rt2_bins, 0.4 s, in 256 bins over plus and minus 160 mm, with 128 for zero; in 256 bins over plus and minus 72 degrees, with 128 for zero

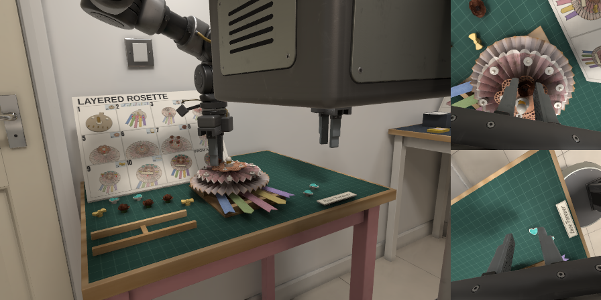R 378 -247 122, 0 0 -100, -97 23 0, 38. L 504 20 87, 0 0 -100, 70 -71 0, 25. Base. Camera -167 301 279, 89 -41 -22, -43 -90 -5

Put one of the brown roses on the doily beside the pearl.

0 128 128 128 128 128 128 168 128 128 127 128 128 128 163 128 128 128
